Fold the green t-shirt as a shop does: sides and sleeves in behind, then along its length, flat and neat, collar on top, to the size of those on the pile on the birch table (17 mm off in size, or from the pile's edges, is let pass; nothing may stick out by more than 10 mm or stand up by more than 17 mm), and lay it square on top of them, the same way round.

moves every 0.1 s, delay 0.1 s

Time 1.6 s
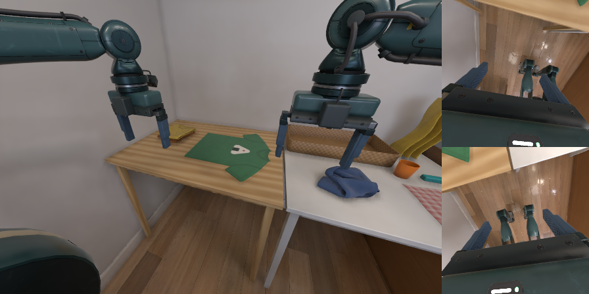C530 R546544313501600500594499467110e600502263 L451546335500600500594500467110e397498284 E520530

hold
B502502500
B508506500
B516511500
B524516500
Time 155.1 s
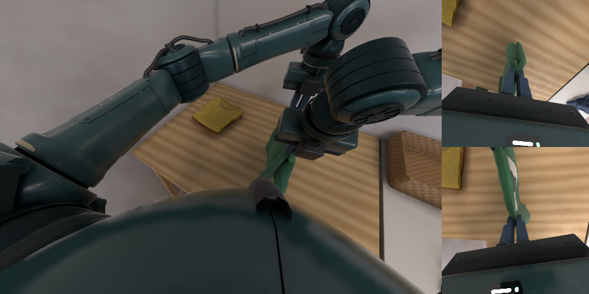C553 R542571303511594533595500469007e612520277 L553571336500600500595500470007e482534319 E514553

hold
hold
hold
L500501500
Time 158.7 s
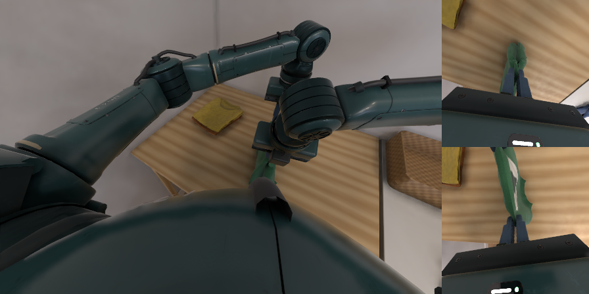C553 R534582306510594533595500470007e604525285 L545581339500600500595500469007e473541323 E514553

hold
hold
hold
hold
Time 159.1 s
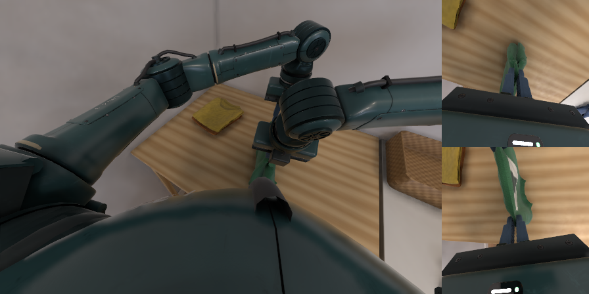C553 R534582306510594533595500470007e604525285 L545581339500600500595500469007e473541323 E514553

hold
R502500500499501500500 L501501500
R503501499 L503501499
R504501498 L505501498
R505501498 L505501498
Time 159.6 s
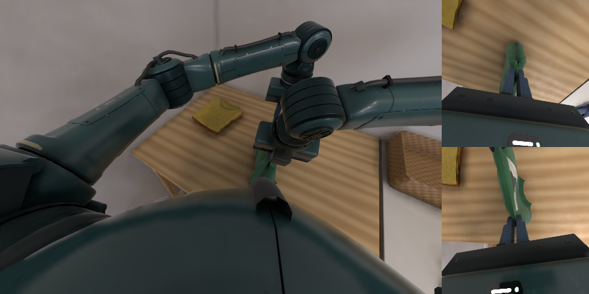C553 R535582305511594532595500469007e604526285 L546581339500600500595500469007e473541322 E514553

R506501498 L506501498
R506502498 L507502498
R507502498 L507502498501500500500
R507502497 L506502498
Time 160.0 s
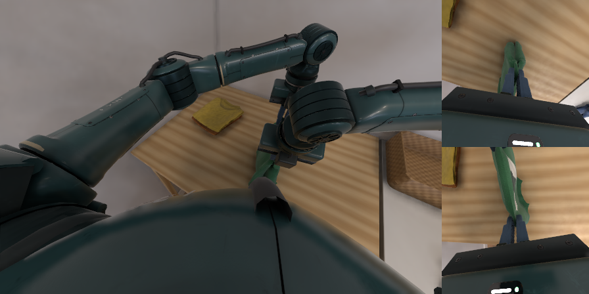C553 R537582305511594532595500469007e606526283 L549582338500600500595500470007e476541321 E514553

R507503497 L507502497
R507503498 L507503497
R507503498 L507503498
R506503498 L506503498
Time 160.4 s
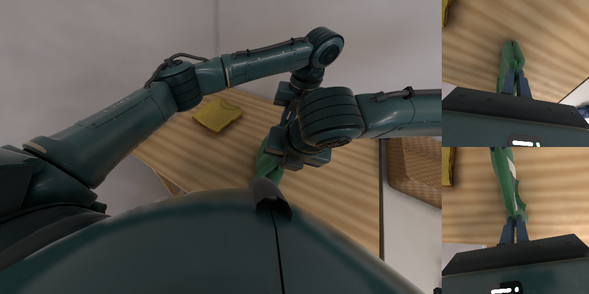C553 R540584304511594532595500469007e610527281 L552583337500600501595500470007e479541320 E514553

R506503497 L506504498
R506504498 L506504498
R505504498 L506504498
R505504498 L505504498
